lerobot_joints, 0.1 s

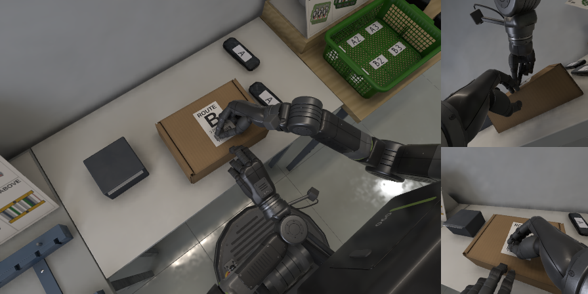R joints 14 15 -32 120 16 -66 59, 426 10 105, 8 65 -75, 100 -7 5, 0, tips 15 41 124, 23 50 125, 6 50 125, -10 41 60, -22 40 55. L joints 16 23 -83 114 107 82 -92, 350 10 77, 81 -4 -59, -59 1 -81, 25, tips 15 -30 124, 25 -68 126, 7 -71 127, -10 -40 66, -22 -39 60. Torso joints 309. Base. Camera 212 226 812, 24 -25 -94, -61 -79 5
{"right_j1.pos": 13.7, "right_j2.pos": 14.6, "right_j3.pos": -32.3, "right_j4.pos": 119.6, "right_j5.pos": 16.4, "right_j6.pos": -65.7, "right_j7.pos": 59.0, "right_grip.pos": 0, "right_thumb_x.pos": 15.0, "right_thumb_y.pos": 40.9, "right_thumb_z.pos": 123.7, "right_index_x.pos": 23.5, "right_index_y.pos": 49.7, "right_index_z.pos": 125.1, "right_middle_x.pos": 6.2, "right_middle_y.pos": 49.6, "right_middle_z.pos": 125.1, "right_ring_x.pos": -9.9, "right_ring_y.pos": 41.4, "right_ring_z.pos": 60.2, "right_little_x.pos": -21.7, "right_little_y.pos": 40.0, "right_little_z.pos": 54.9, "left_j1.pos": 16.1, "left_j2.pos": 23.3, "left_j3.pos": -82.9, "left_j4.pos": 114.5, "left_j5.pos": 106.8, "left_j6.pos": 81.8, "left_j7.pos": -92.1, "left_grip.pos": 26, "left_thumb_x.pos": 14.8, "left_thumb_y.pos": -30.1, "left_thumb_z.pos": 124.2, "left_index_x.pos": 24.6, "left_index_y.pos": -68.1, "left_index_z.pos": 126.1, "left_middle_x.pos": 6.7, "left_middle_y.pos": -71.2, "left_middle_z.pos": 127.1, "left_ring_x.pos": -9.9, "left_ring_y.pos": -40.3, "left_ring_z.pos": 66.0, "left_little_x.pos": -21.5, "left_little_y.pos": -38.9, "left_little_z.pos": 59.7, "t1.pos": 308.5, "forward.pos": 0.0, "left.pos": 0.0, "turn_left.pos": 0.0}

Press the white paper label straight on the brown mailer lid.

{"right_j1.pos": 13.1, "right_j2.pos": 13.9, "right_j3.pos": -32.9, "right_j4.pos": 121.8, "right_j5.pos": 15.2, "right_j6.pos": -67.9, "right_j7.pos": 59.8, "right_grip.pos": 0, "right_thumb_x.pos": 15.2, "right_thumb_y.pos": 44.1, "right_thumb_z.pos": 122.7, "right_index_x.pos": 22.8, "right_index_y.pos": 47.6, "right_index_z.pos": 124.1, "right_middle_x.pos": 6.0, "right_middle_y.pos": 48.4, "right_middle_z.pos": 124.6, "right_ring_x.pos": -10.0, "right_ring_y.pos": 41.4, "right_ring_z.pos": 59.6, "right_little_x.pos": -21.1, "right_little_y.pos": 39.8, "right_little_z.pos": 54.5, "left_j1.pos": 16.2, "left_j2.pos": 23.4, "left_j3.pos": -82.6, "left_j4.pos": 113.6, "left_j5.pos": 109.1, "left_j6.pos": 81.3, "left_j7.pos": -92.2, "left_grip.pos": 9, "left_thumb_x.pos": 14.7, "left_thumb_y.pos": -29.3, "left_thumb_z.pos": 124.9, "left_index_x.pos": 22.7, "left_index_y.pos": -55.5, "left_index_z.pos": 123.1, "left_middle_x.pos": 5.7, "left_middle_y.pos": -50.2, "left_middle_z.pos": 121.1, "left_ring_x.pos": -10.0, "left_ring_y.pos": -40.8, "left_ring_z.pos": 65.4, "left_little_x.pos": -21.3, "left_little_y.pos": -38.8, "left_little_z.pos": 59.7, "t1.pos": 307.9, "forward.pos": -0.2, "left.pos": 0.2, "turn_left.pos": 0.0}
